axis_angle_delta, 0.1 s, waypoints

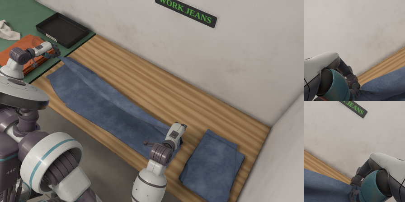R 608 -473 176, 50 0 -86, 86 0 50, 0, tips 22 55 150, 31 70 154, 6 68 153. L 628 501 155, 50 0 -87, -87 0 -50, 0, tips 24 -54 150, 32 -71 155, 6 -67 153. Base. Camera -25 -688 1348, 50 31 -81, 58 -81 4

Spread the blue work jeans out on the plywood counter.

right position: -4.3 0.0 -2.3; rotation: -0.01 -1.00 0.01 1.6; thumb: 0.3 2.3 -1.1; index: -0.2 -2.1 -0.9; middle: 0.0 -0.8 -0.4
left position: -3.1 0.2 -2.1; rotation: -0.09 -1.00 0.05 2.0; thumb: 0.2 -2.3 -1.1; index: -0.3 2.2 -0.9; middle: 0.0 0.6 -0.4
base: 0.0 0.0 0.0
